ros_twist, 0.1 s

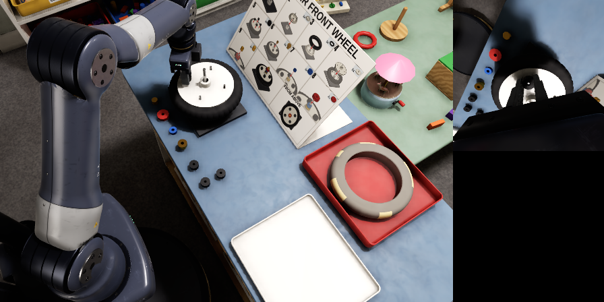R 479 334 101, -1 1 -100, 60 80 0, 22. Base. Camera 249 -266 843, 24 41 -88, 86 -51 0

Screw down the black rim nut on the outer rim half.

twist: {linear: {x: 0.000, y: 0.000, z: 0.000}, angular: {x: -0.03, y: 0.02, z: -0.37}}
gripper: {position: 0.000}
cmd_vel: {linear: {x: 0.000, y: 0.000}, angular: {z: 0.00}}
